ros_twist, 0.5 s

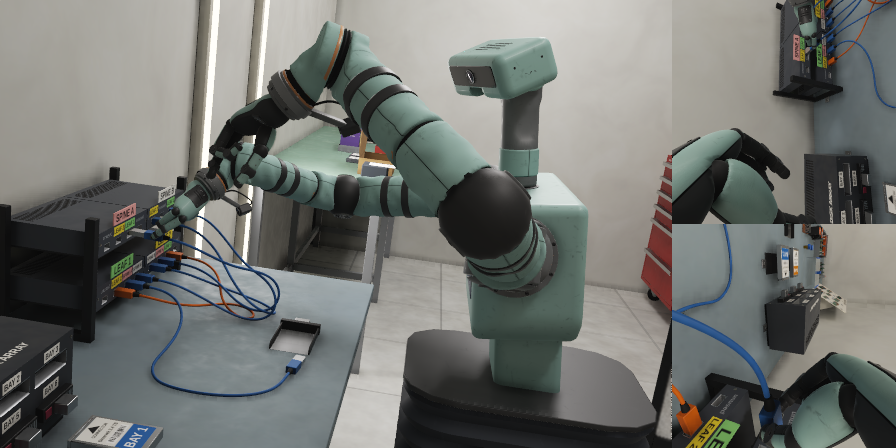R 661 -13 189, 70 -1 -71, 1 100 0, 6, tips 12 26 104, 13 52 105, 5 38 53. L 447 345 384, 28 40 -87, -82 57 0, 26, tips 13 -13 104, 13 -66 106, 5 -37 63. Base. Camera 204 1256 561, 10 -97 -23, -98 -13 11

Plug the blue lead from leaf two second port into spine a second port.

right_twist: {linear: {x: 0.027, y: 0.005, z: -0.030}, angular: {x: -0.01, y: 0.00, z: 0.02}}
right_gripper: {position: 0.000}
right_thumb: {thumb_x: 0.000, thumb_y: 0.000, thumb_z: 0.000}
right_index: {index_x: 0.000, index_y: 0.000, index_z: 0.000}
right_middle: {middle_x: 0.000, middle_y: 0.000, middle_z: 0.000}
left_twist: {linear: {x: 0.000, y: -0.001, z: 0.000}, angular: {x: 0.00, y: 0.00, z: 0.00}}
left_gripper: {position: 0.026}
left_thumb: {thumb_x: 0.000, thumb_y: 0.000, thumb_z: 0.000}
left_index: {index_x: 0.000, index_y: 0.000, index_z: 0.000}
left_middle: {middle_x: 0.000, middle_y: 0.000, middle_z: 0.000}
cmd_vel: {linear: {x: 0.000, y: 0.000}, angular: {z: 0.000}}
